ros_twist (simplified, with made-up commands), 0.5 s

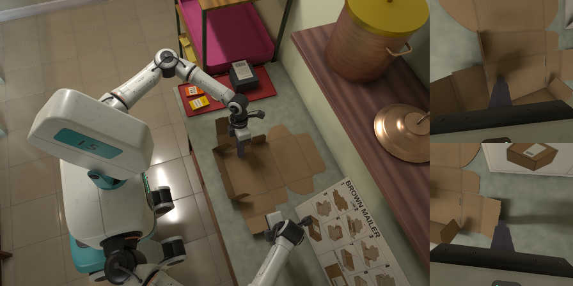R 509 -236 39, 0 21 -98, 1 -98 -21, 0. L 521 99 15, 1 -35 -94, 0 -94 35, 0. Base. Camera 229 -395 1215, 15 43 -89, 96 -29 2

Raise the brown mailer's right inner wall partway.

right_twist: {linear: {x: 0.005, y: 0.069, z: 0.066}, angular: {x: 0.21, y: 0.01, z: -0.01}}
right_gripper: {position: 0.000}
left_twist: {linear: {x: 0.000, y: 0.000, z: 0.000}, angular: {x: 0.00, y: 0.00, z: 0.00}}
left_gripper: {position: 0.000}
cmd_vel: {linear: {x: 0.000, y: 0.000}, angular: {z: 0.002}}
